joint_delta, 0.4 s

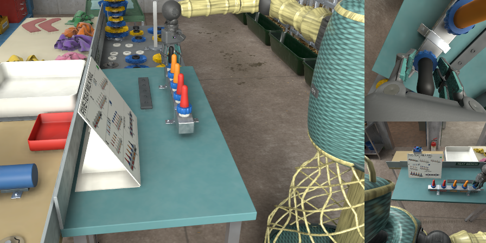R joints 95 78 84 101 -89 -89 -95, 669 -576 113, 0 0 -100, 89 46 0, 54. Torso joints 618. Base. Camera 639 1053 717, -1 -87 -50, -100 1 2

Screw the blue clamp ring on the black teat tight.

R506500494500501501964494 T499 B500500500
